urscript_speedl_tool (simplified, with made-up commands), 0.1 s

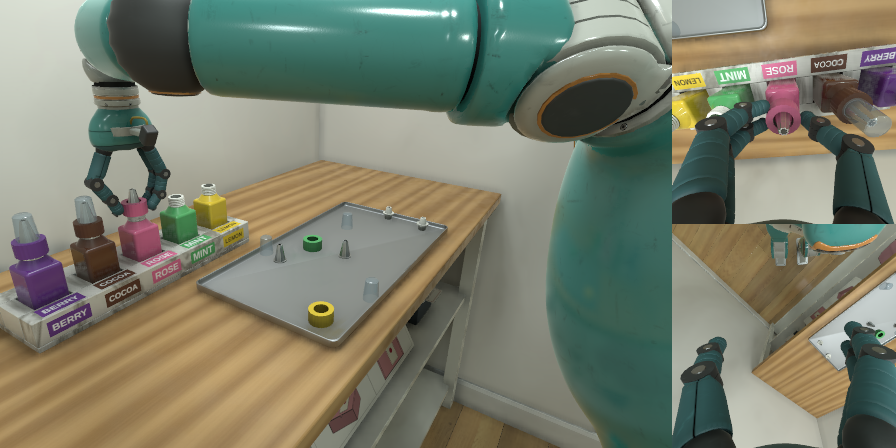R 414 8 702, 0 100 0, -95 0 -31, 126, tips 0 -75 146, 12 74 147, -12 74 147. L -313 236 623, -1 100 0, -64 -1 -77, 32, tips 0 26 145, 12 -23 147, -12 -24 147. Base. Camera 1170, 1 39 92, 100 -3 0

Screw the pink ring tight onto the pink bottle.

right: speedl(in_tool([0.000, 0.000, 0.000, 0.00, 0.00, 0.00]), a=5)
right: rq_move(0)
right: set_thumb([0.000, 0.000, 0.000])
right: set_index([0.000, 0.000, 0.000])
right: set_middle([0.000, 0.000, 0.000])
left: speedl(in_tool([-0.004, 0.001, 0.000, 0.01, -0.01, 2.04]), a=5)
left: rq_move(228)
left: set_thumb([0.000, -0.036, -0.020])
left: set_index([0.000, 0.032, -0.015])
left: set_middle([0.000, 0.026, -0.010])
set_base([0.000, 0.000, 0.00])
